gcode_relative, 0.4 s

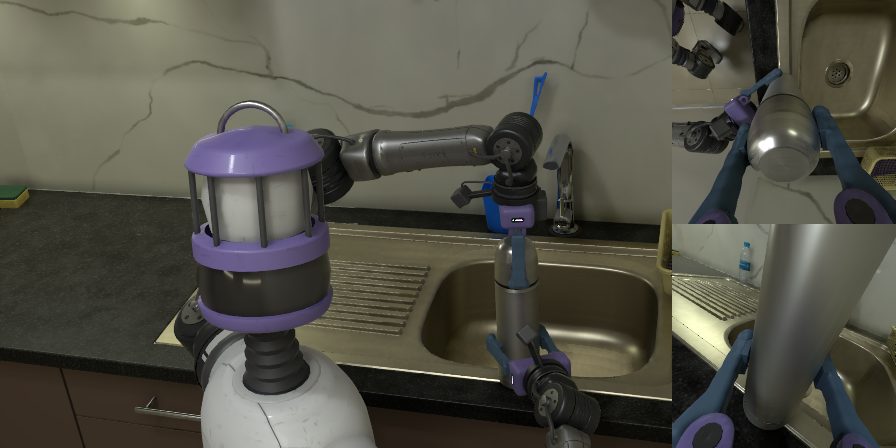R 516 206 937, 28 96 -9, 96 -28 0, 65. L 516 201 1080, 0 0 -100, 53 85 0, 65. Camera -244 -883 1900, 35 81 -48, 89 -45 -11

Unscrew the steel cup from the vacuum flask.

T1 G91 G1 X0.0 Y0.0 Z0.0 A0.0 B0.0 C0.0 S55.4
T2 G91 G1 X-0.3 Y-0.1 Z0.0 A0.0 B0.1 C22.0 S55.2
